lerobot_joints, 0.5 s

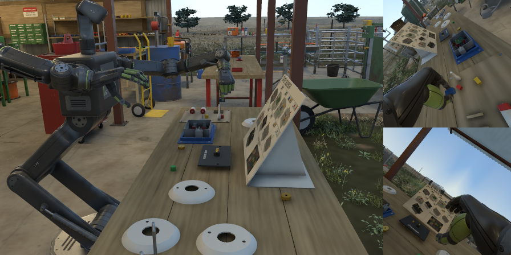R joints 56 140 -67 135 -136 -20 -120, 330 -400 245, 67 19 -72, 69 18 70, 70, tips 15 5 125, 21 89 126, 4 89 125, -12 90 122, -27 91 108. L joints 78 38 -58 57 102 -89 -62, 582 241 94, 0 -1 -100, -17 99 -1, 2, tips 15 -35 124, 17 -59 125, 7 -45 63, -10 -43 56, -22 -41 51. Torso joints 308. Base. Camera 636 -1460 460, -12 95 -29, 99 12 -3
{"right_j1.pos": 56.0, "right_j2.pos": 140.2, "right_j3.pos": -67.5, "right_j4.pos": 135.0, "right_j5.pos": -136.2, "right_j6.pos": -20.2, "right_j7.pos": -119.8, "right_grip.pos": 72, "right_thumb_x.pos": 15.1, "right_thumb_y.pos": 4.6, "right_thumb_z.pos": 124.6, "right_index_x.pos": 21.0, "right_index_y.pos": 89.1, "right_index_z.pos": 125.7, "right_middle_x.pos": 4.0, "right_middle_y.pos": 89.1, "right_middle_z.pos": 125.4, "right_ring_x.pos": -12.4, "right_ring_y.pos": 90.1, "right_ring_z.pos": 121.7, "right_little_x.pos": -27.4, "right_little_y.pos": 91.3, "right_little_z.pos": 108.1, "left_j1.pos": 78.3, "left_j2.pos": 37.6, "left_j3.pos": -58.0, "left_j4.pos": 57.0, "left_j5.pos": 102.0, "left_j6.pos": -88.5, "left_j7.pos": -62.3, "left_grip.pos": 2, "left_thumb_x.pos": 15.3, "left_thumb_y.pos": -35.0, "left_thumb_z.pos": 123.9, "left_index_x.pos": 16.6, "left_index_y.pos": -58.8, "left_index_z.pos": 125.3, "left_middle_x.pos": 6.7, "left_middle_y.pos": -45.2, "left_middle_z.pos": 62.7, "left_ring_x.pos": -10.0, "left_ring_y.pos": -42.9, "left_ring_z.pos": 55.9, "left_little_x.pos": -21.9, "left_little_y.pos": -40.9, "left_little_z.pos": 51.2, "t1.pos": 308.0, "forward.pos": 0.0, "left.pos": 0.0, "turn_left.pos": 0.0}

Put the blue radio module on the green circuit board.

{"right_j1.pos": 56.0, "right_j2.pos": 140.2, "right_j3.pos": -67.5, "right_j4.pos": 134.9, "right_j5.pos": -136.2, "right_j6.pos": -20.3, "right_j7.pos": -119.8, "right_grip.pos": 72, "right_thumb_x.pos": 15.2, "right_thumb_y.pos": 4.8, "right_thumb_z.pos": 124.1, "right_index_x.pos": 21.0, "right_index_y.pos": 89.4, "right_index_z.pos": 125.6, "right_middle_x.pos": 4.0, "right_middle_y.pos": 88.9, "right_middle_z.pos": 125.4, "right_ring_x.pos": -12.5, "right_ring_y.pos": 89.9, "right_ring_z.pos": 121.7, "right_little_x.pos": -27.5, "right_little_y.pos": 91.8, "right_little_z.pos": 108.2, "left_j1.pos": 77.6, "left_j2.pos": 42.4, "left_j3.pos": -62.0, "left_j4.pos": 83.3, "left_j5.pos": 93.9, "left_j6.pos": -73.9, "left_j7.pos": -24.3, "left_grip.pos": 0, "left_thumb_x.pos": 16.2, "left_thumb_y.pos": -46.5, "left_thumb_z.pos": 119.7, "left_index_x.pos": 17.7, "left_index_y.pos": -47.2, "left_index_z.pos": 121.1, "left_middle_x.pos": 6.7, "left_middle_y.pos": -45.3, "left_middle_z.pos": 62.7, "left_ring_x.pos": -10.1, "left_ring_y.pos": -43.2, "left_ring_z.pos": 55.7, "left_little_x.pos": -21.4, "left_little_y.pos": -40.9, "left_little_z.pos": 51.1, "t1.pos": 308.0, "forward.pos": -0.1, "left.pos": -0.2, "turn_left.pos": 0.0}
